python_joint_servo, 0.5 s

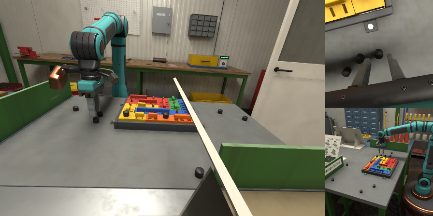R joints 19 -6 111 0 74 92, 559 -172 50, 0 0 -100, 93 -37 0, 37. Camera 1130 -166 303, -83 40 -39, 40 91 7
arm.servo_j([0.333, -0.104, 1.941, 0.000, 1.300, 1.612])
arm.gripper.move(0.037)

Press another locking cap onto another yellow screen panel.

arm.servo_j([0.333, -0.094, 1.989, -0.001, 1.242, 1.612])
